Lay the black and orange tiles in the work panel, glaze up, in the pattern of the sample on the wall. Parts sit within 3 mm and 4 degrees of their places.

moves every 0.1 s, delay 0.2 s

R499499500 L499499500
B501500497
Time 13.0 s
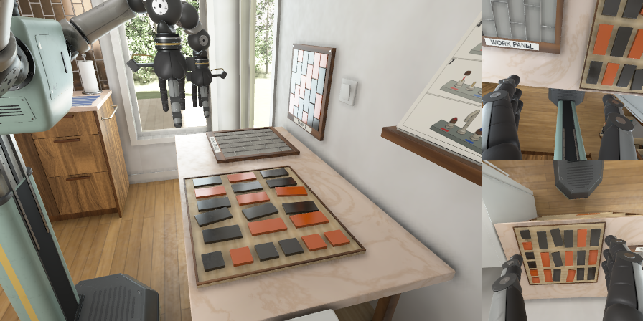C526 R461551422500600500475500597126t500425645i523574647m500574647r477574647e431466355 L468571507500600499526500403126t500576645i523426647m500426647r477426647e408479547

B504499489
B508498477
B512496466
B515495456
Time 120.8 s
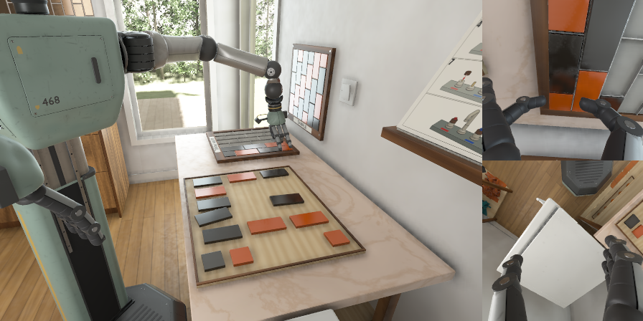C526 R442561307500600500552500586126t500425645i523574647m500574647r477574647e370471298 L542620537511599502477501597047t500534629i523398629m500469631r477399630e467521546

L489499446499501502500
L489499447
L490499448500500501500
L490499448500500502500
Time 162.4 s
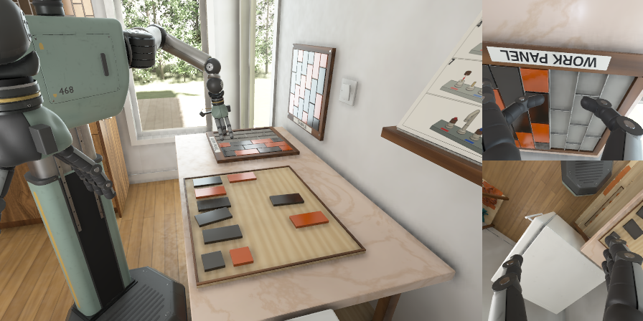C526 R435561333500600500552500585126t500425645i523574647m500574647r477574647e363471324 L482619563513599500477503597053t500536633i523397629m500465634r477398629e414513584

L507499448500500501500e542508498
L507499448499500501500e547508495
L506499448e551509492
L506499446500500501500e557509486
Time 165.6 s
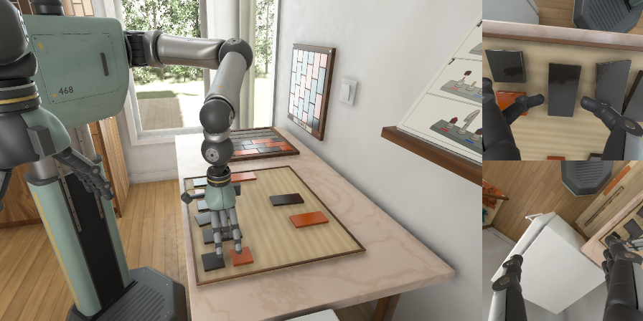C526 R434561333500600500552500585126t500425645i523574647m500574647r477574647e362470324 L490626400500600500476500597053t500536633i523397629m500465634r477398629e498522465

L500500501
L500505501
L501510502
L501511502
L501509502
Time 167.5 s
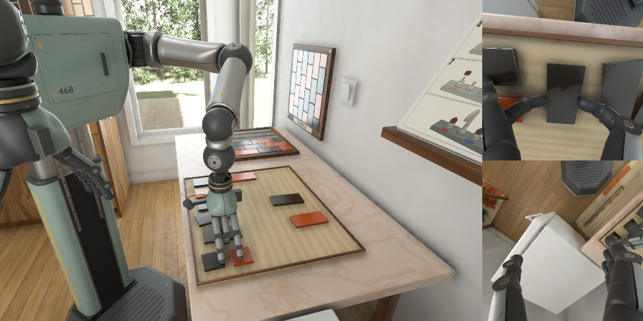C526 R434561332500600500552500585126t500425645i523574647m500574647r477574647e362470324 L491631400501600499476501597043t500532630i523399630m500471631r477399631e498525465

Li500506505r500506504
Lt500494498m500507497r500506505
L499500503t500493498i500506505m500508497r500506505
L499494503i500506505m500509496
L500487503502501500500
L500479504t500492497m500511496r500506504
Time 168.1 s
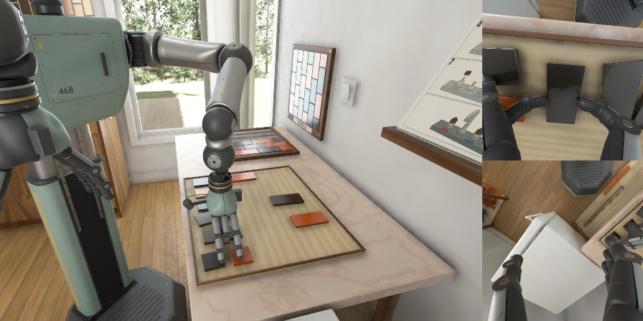C526 R434561332500600500552500585126t500425645i523574647m500574647r477574647e362470324 L490631400501600499476501597042t500531630i523401632m500471631r477401632e498525466

L501473507i500502502m500512495r500504503
L505475520t500491497i500502501m500513495r500505503
L508481533t500491496m500514494r500505503e510486531
L512489544e510489540
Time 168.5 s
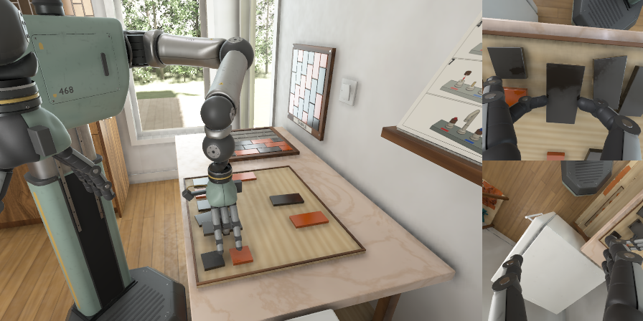C526 R434561332500600500552500585126t500425645i523574647m500574647r477574647e362470324 L491621403501600500476500597042t500531630i523406636m500471631r477408637e500519470

L514496551t500489496i500499499m500516494r500505503e509495547
L514499552m500517493r500506503e507498550
L514499553t500488495i500498498r500506503e503498549
L514498552500500500500m500518492r500505503e500497550
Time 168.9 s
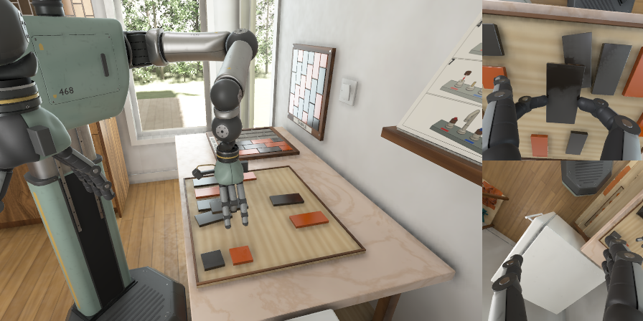C526 R434561333500600500552500585126t500425645i523574647m500574647r477574647e362470325 L496618422501600500476500597042t500531630i523412641m500471631r477413641e504516490

R499499501 L513499553i500498498r500505502e497499552
L513499552e494498550
L513499551500500500500e490497547
L514499552
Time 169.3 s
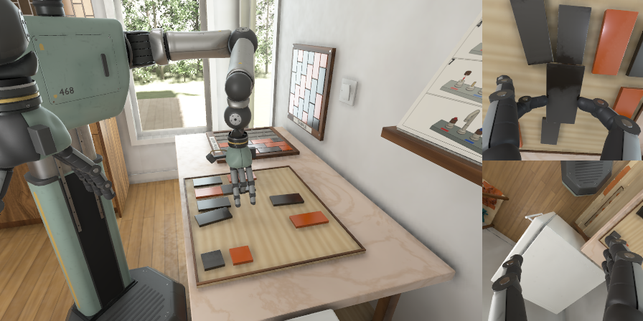C526 R434561333500600500552500585126t500425645i523574647m500574647r477574647e362470324 L502618444500600500476500597042t500531630i523415643m500471631r477420644e503515513

L513499552
L514497552
L513499552
L514499551e479501538
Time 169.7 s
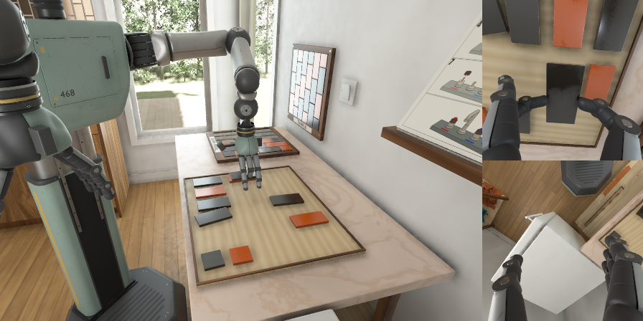C526 R435561333500600500552500585126t500425645i523574647m500574647r477574647e362471325 L508618466500600499476501597042t500531630i523416643m500471631r477422644e496516535

L514498552e477502536
L513498552e475503535
L512499552e475505532
L514498551
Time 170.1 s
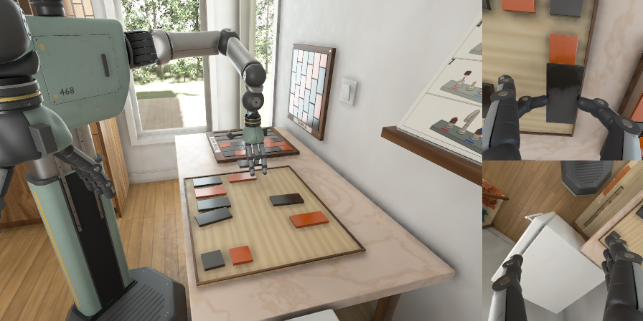C526 R435561333500600500552500585126t500425645i523574647m500574647r477574647e362470325 L514617489500600499476501597042t500531630i523416643m500471631r477422644e485517552

L513498550
L513498550
L513498550500500499500
L513498552
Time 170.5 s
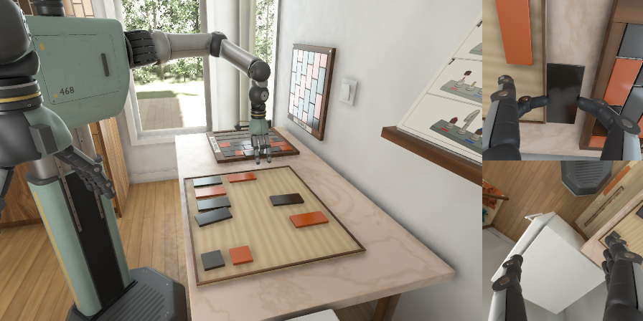C526 R435561333500600500552500585126t500425645i523574647m500574647r477574647e362470324 L520617511500600499476501597042t500531630i523416643m500471631r477422644e474520563

L513498552
L513498550500500500500
L513499551
L513498550
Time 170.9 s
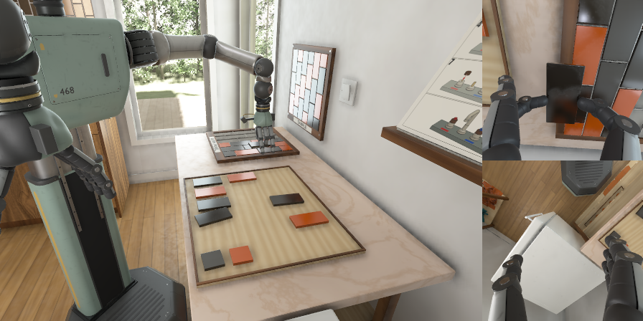C526 R435561333500600500552500585126t500425645i523574647m500574647r477574647e363470324 L526617533500600498477502597042t500531630i523416643m500471631r477422644e466522569

L513498550
L512499550
L512501550
L512503548
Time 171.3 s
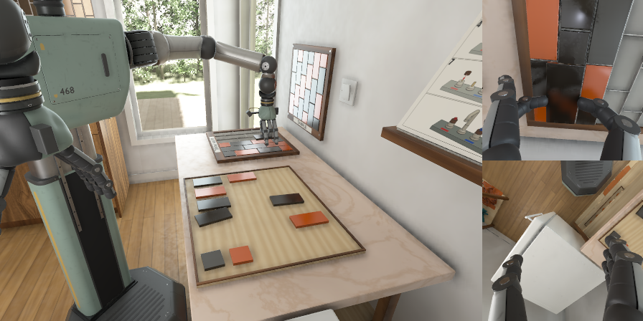C526 R435561333500600500552500585126t500425645i523574647m500574647r477574647e363470324 L533617556500600498477502597042t500531630i523416643m500471631r477422644e465522570

L511504543500500499500
L506502527
L502499508
hold
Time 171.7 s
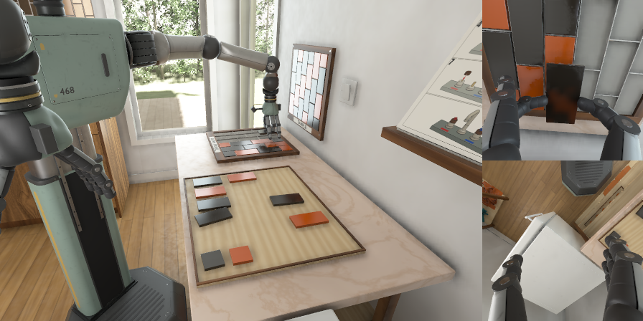C526 R435561333500600500552500585126t500425645i523574647m500574647r477574647e363470324 L538619575501600498476503597042t500531630i523416643m500471631r477422644e469522567

hold
hold
hold
L498499499
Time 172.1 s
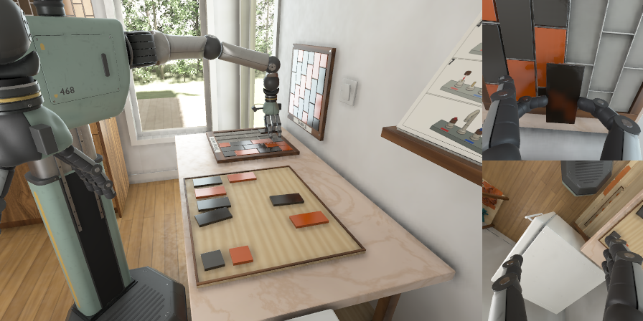C526 R435561333500600500552500585126t500425645i523574647m500574647r477574647e362470324 L538619576501600498477502597042t500531630i523416643m500471631r477422644e469522567

hold
hold
hold
L499502510
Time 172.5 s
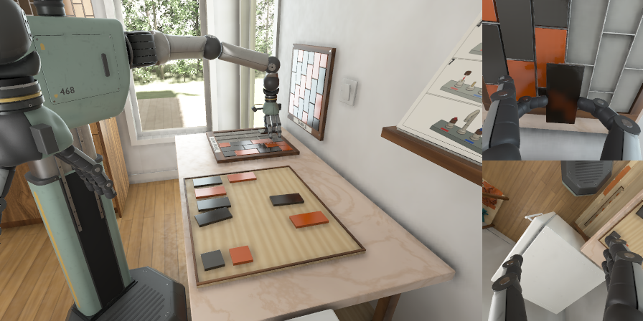C526 R435561333500600500552500585126t500425645i523574647m500574647r477574647e363470324 L538619576501600498477502597042t500531630i523416643m500471631r477422644e469522567

L499507519499500501500
L500507517
L500503508
L499500502
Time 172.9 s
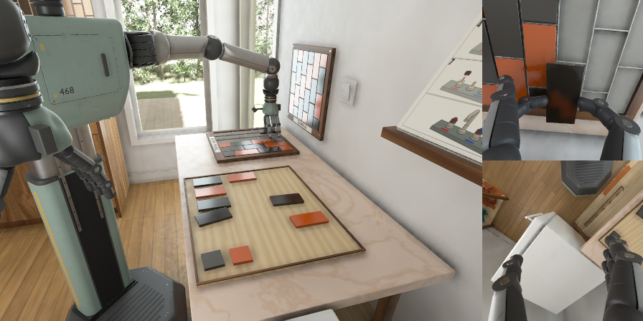C526 R435561333500600500552500585126t500425645i523574647m500574647r477574647e363470324 L538621582500600497477503597042t500531630i523416643m500471631r477422644e472522564

hold
hold
hold
hold
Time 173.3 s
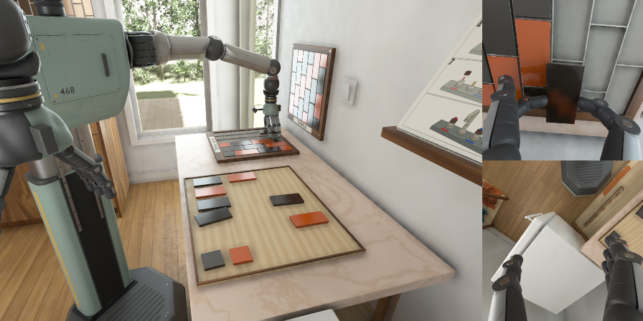C526 R435561333500600500552500585126t500425645i523574647m500574647r477574647e362470324 L538622582500600497477503597042t500531630i523416643m500471631r477422644e472523564

hold
L499498500
hold
hold
Li500496498r500495498
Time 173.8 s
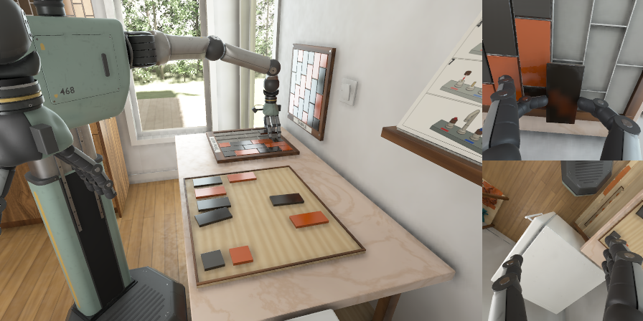C526 R435561333500600500552500585126t500425645i523574647m500574647r477574647e363470324 L538622582500600497477503597042t500531630i523416643m500471631r477422644e473523564

Lr500490495
hold
Li500496498r500491495
Li500497498r500491494
Li500497498r500491494
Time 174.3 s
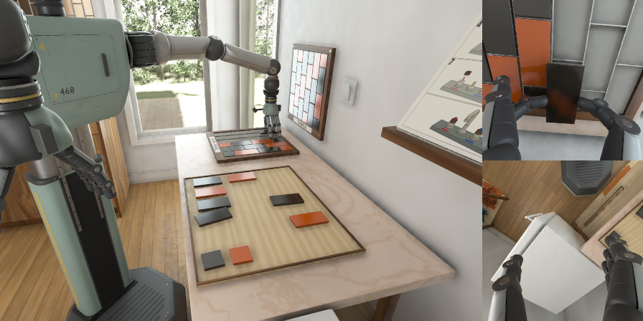C526 R435561333500600500552500585126t500425645i523574647m500574647r477574647e363470324 L538622582500600497477503597042t500531630i523413641m500471631r477413640e473523564

Li500496498r500491494
Lr500491493
hold
hold
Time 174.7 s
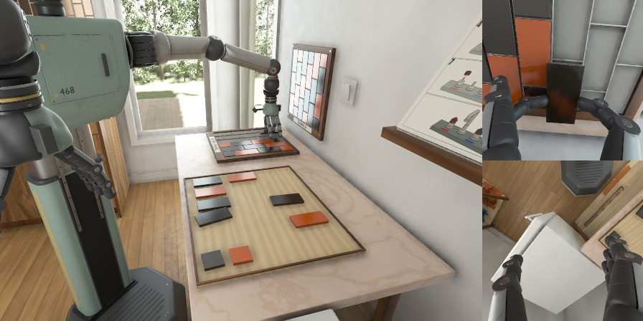C526 R435561333500600500552500585126t500425645i523574647m500574647r477574647e363470324 L538622582500600497477503597042t500531630i523410639m500471631r477402633e473523564

L499505500
L499511501
L499513501
L499511501
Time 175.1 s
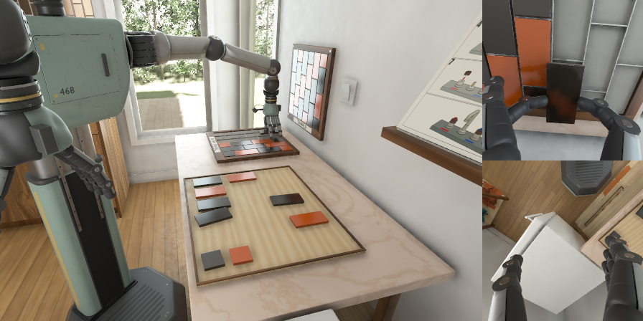C526 R435561333500600500552500585126t500425645i523574647m500574647r477574647e363470324 L539624582500600497477503597042t500531630i523408637m500471631r477401633e474523563

L498508501
L498505500
L498503500500499499500
L499502500i500492494r500497497
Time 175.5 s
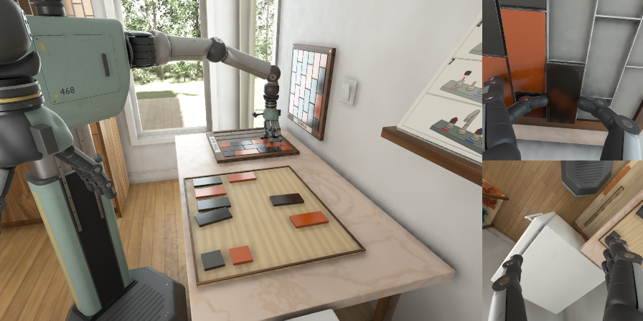C526 R435561333500600500552500585126t500425645i523574647m500574647r477574647e363470324 L539628583500600497477503597042t500531630i523407637m500471631r477402633e475524562

L499501499i500492493
Li500492493
Li500497497
Lr500497497
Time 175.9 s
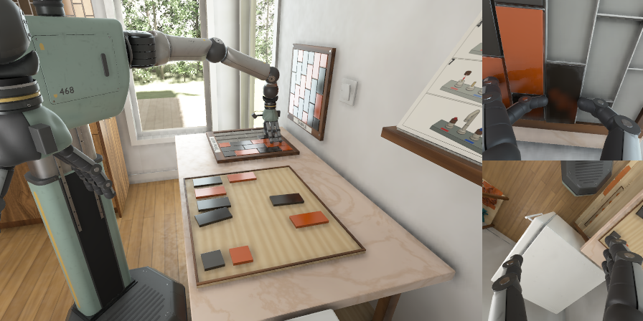C526 R435561333500600500552500585126t500425645i523574647m500574647r477574647e363470324 L539629583501600497476503597042t500531630i523400632m500471631r477402633e475524562

hold
Lt500492497i500498498m500513495r500498499
Lt500498499i500499499m500504499r500499499
Lt500501500i500499500m500499500
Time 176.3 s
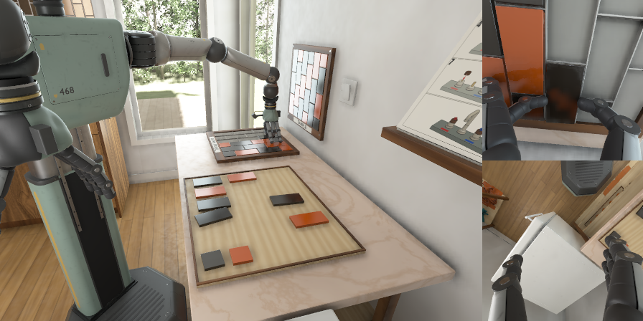C526 R435561333500600500552500585126t500425645i523574647m500574647r477574647e363470324 L539629583501600497476503597042t500531630i523401632m500471631r477403634e475524562

Li500499499
Lt500501500m500498500r500502502
Lt500502500i500500501r500503503
Lt500503500i500501501m500497500r500502502
